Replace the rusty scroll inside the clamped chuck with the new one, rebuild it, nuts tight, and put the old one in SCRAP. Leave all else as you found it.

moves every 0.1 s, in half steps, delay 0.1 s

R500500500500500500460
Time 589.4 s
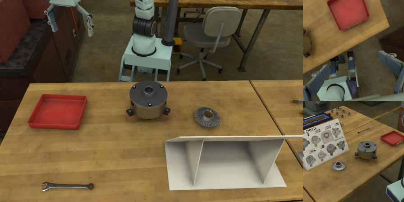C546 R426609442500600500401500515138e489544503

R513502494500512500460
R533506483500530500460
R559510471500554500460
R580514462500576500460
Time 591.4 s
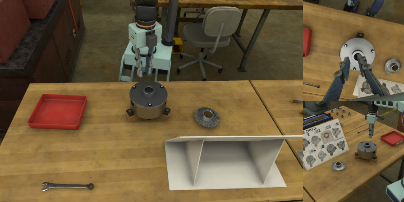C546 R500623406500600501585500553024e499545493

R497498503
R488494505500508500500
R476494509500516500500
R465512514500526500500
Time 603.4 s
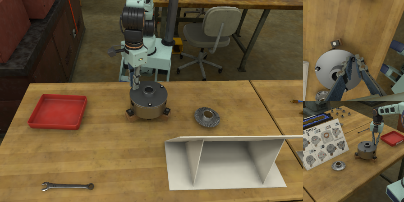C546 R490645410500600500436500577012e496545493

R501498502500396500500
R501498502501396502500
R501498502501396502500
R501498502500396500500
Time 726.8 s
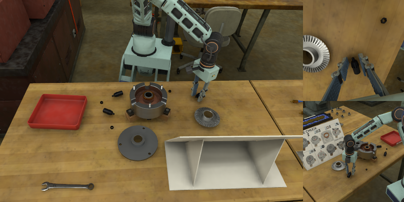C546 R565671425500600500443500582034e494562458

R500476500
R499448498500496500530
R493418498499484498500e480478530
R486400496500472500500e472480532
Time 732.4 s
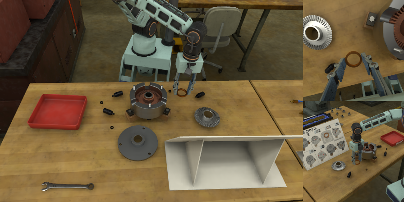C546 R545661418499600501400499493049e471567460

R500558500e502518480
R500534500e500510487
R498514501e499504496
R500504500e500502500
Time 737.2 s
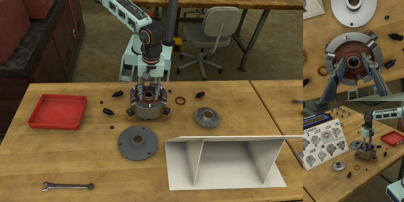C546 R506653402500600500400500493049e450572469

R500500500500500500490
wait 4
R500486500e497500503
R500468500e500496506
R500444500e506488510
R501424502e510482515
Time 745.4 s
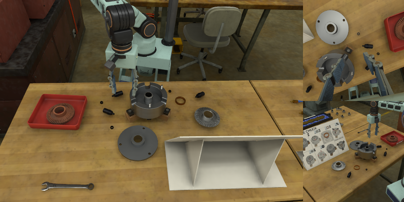C546 R485635391499600500400499507063e446573471

R625502502499476498500e546500459
R623504504502476499500e551502455
R623506504502476499500e554504452
R622510502499478498500e557508452
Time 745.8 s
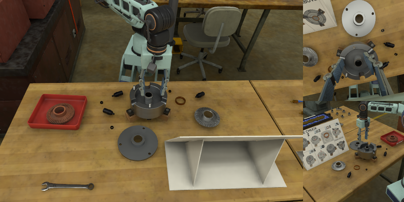C546 R516636392499600501401499486063e460573459

R622512502499476498500e562512453
R622516502499476498500e568516453
R623522504499476498500e574520454
R620528503499476498500e575524455
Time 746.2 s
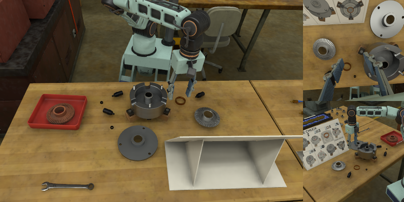C546 R543640392499600500405499469063e475576448

R616540502499476498500e576530457
R609552502499478498500e574534461
R596568503499480498500e564540464
R577578501499484498500e550542469
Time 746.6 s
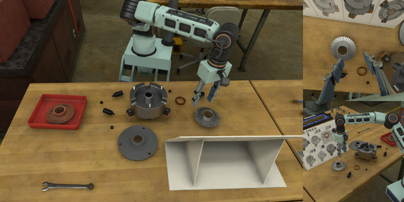C546 R564649393499600500411499455063e488582441

R544572500500490497500
R518556500500494497500
R503528500
R500510500
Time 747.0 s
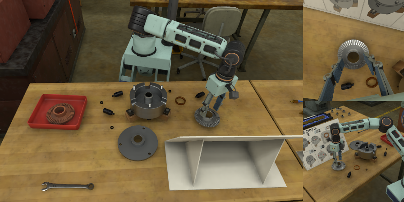C546 R572662393500600501414500449063e496589436

hold
hold
R498510501
R498520501
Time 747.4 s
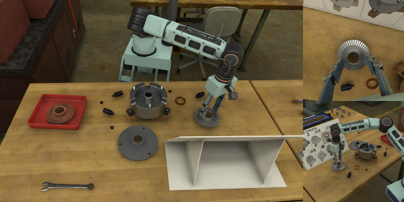C546 R573663393500600500414500449063e496589436

R500524500
R500520500
R500512500
hold
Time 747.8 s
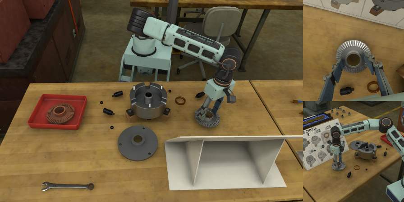C546 R573668393500600500414500449063e495591435

hold
R500500500498500501460
R500500500498500501460
R500500500500500500460
R500500500500500500460
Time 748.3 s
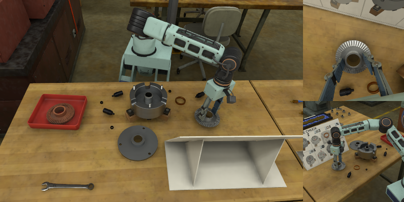C546 R572668393500600500414500449054e495590435

R500500500500500500490
R500500500500500500490
R500500500500500500490
hold
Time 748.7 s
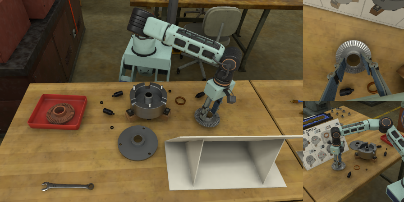C546 R573668393500600500414500449049e495590435

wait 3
R500486500
R498468501500502500500e497494503
R497440500499504498500
R494420502499508498500
R484398503500512500500
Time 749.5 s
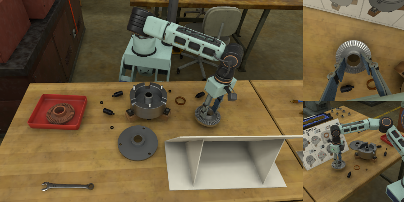C546 R572662393500600500414500450049e495589436

R473390505500514500500e489458527
R458396506499514498500
R444408508500516500500
R428420511500516500500
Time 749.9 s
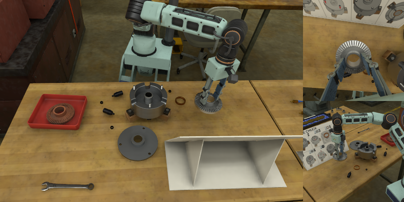C546 R567642394500600500409500458049e492580442

R418432511498516501500e441466539
R405448512498516501500
R402462511501514502500
R397472514501516502500
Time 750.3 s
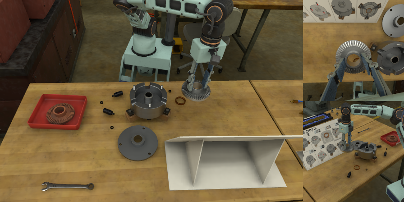C546 R549628396500600499405500470049e480572450

R396480517500516500500e429484549
R395492515500516500500
R394500513503516500500
R399512514503514500500e438500544
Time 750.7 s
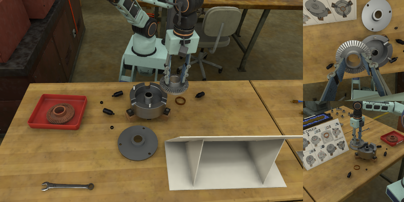C546 R527625399500600499402500481049e465568462

R409526513501514502500e441506539
R432544510501512502500
R461554504
R486548502500502500500
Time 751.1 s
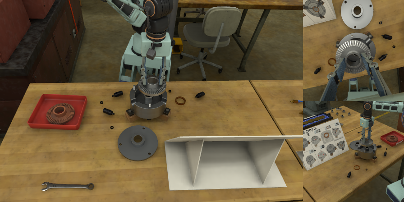C546 R508632402501600500400500492049e452569470

R497532503
R500512503
R500500500
hold
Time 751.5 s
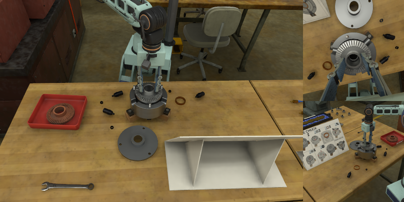C546 R506641402500600500400500493049e450570471

hold
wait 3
R500490503
hold
hold
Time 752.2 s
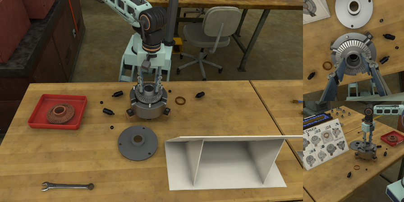C546 R506641402501600500400501493049e450570471

R500494500
hold
R500494500
R500496500
R500500500e499506496
R500502503e496506495
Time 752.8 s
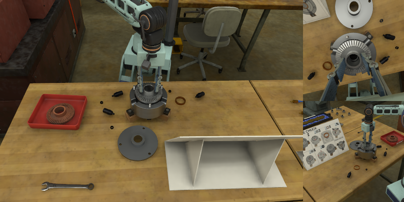C546 R506641402500600500400500493049e450571470

R500504503
R501504502
R500504500
R500504500
